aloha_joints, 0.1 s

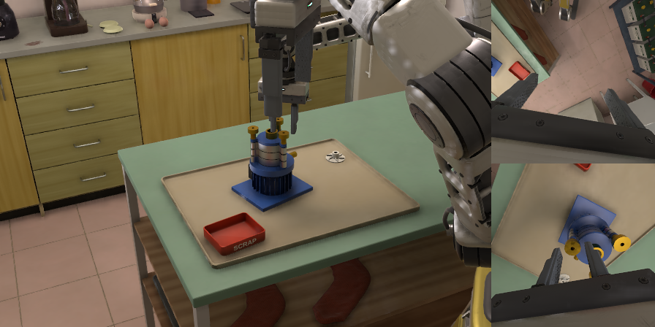R joints 119 45 -124 83 -68 80 -66, 506 -291 204, 0 0 -100, 99 10 0, 38. L joints -11 144 51 82 -35 115 -143, 321 244 530, 0 0 -100, 0 100 0, 110. Torso joints 445. Base. Camera 110 899 804, 34 -81 -49, -93 -37 -3
[-0.196, 2.506, 0.886, 1.439, -0.612, 2.014, -2.501, 1.00, 2.071, 0.777, -2.170, 1.449, -1.191, 1.398, -1.144, 0.35, 0.445, 0.000, 0.000, 0.000]

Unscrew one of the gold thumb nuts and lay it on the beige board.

[-0.196, 2.505, 0.885, 1.441, -0.612, 2.013, -2.500, 1.00, 2.043, 0.782, -2.171, 1.460, -1.208, 1.371, -1.022, 0.35, 0.445, 0.000, 0.000, 0.000]
